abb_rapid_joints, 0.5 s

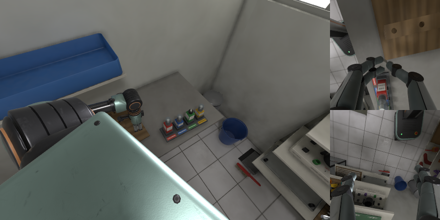R joints -6 76 124 76 -93 -57, 374 -404 368, 0 0 -100, 0 100 0, 126, tips 0 -75 146, 12 74 147, -12 74 147. L joints -27 52 120 42 -86 -98, 291 400 191, -4 6 -100, 53 85 3, 3, tips 0 11 145, 12 -12 147, -12 -8 145. Torso joints 924. Base. Head 40 55. Camera 106 46 875, 44 37 -82, 64 -77 0
T_ROB_R: MoveAbsJ [-5.7,76.3,123.6,75.6,-92.8,-57.5], vmax, fine, tool0;
T_ROB_R: g_MoveTo 126.1;
T_ROB_R: Set_thumb [0.0,-74.9,145.6];
T_ROB_R: Set_index [11.5,73.7,146.7];
T_ROB_R: Set_middle [-11.5,73.7,146.7];
T_ROB_L: MoveAbsJ [-27.4,52.1,120.3,42.4,-86.3,-98.2], vmax, fine, tool0;
T_ROB_L: g_MoveTo 3.4;
T_ROB_L: Set_thumb [0.0,10.9,144.5];
T_ROB_L: Set_index [11.5,-11.6,146.6];
T_ROB_L: Set_middle [-11.5,-7.7,145.1];
Set_torso [924.2];
Set_base [0.0,0.0,0.0];
Set_head [39.9,55.1];

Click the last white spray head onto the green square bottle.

T_ROB_R: MoveAbsJ [-5.8,76.5,123.6,75.7,-92.6,-57.4], vmax, fine, tool0;
T_ROB_R: Set_index [11.5,73.6,146.8];
T_ROB_R: Set_middle [-11.5,73.6,146.8];
T_ROB_L: MoveAbsJ [-0.2,27.5,106.0,32.2,-101.1,-115.7], vmax, fine, tool0;
T_ROB_L: g_MoveTo 0.0;
T_ROB_L: Set_thumb [0.0,5.3,142.5];
T_ROB_L: Set_index [11.5,-3.1,143.6];
T_ROB_L: Set_middle [-11.5,-6.6,145.1];
Set_head [39.8,55.1];
